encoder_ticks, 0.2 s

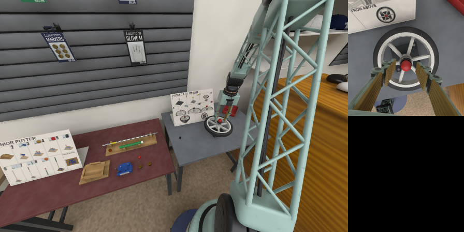R joints 34 38 112 0 30 168, 619 -394 154, 0 0 -100, -37 -93 0, 61. Torso joints 161. Camera 60 185 798, 72 -23 -66, -30 -95 0
2432,2477,3323,2048,2393,3958,61,161

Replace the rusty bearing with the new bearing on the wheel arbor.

2432,2452,3315,2048,2426,3958,97,161
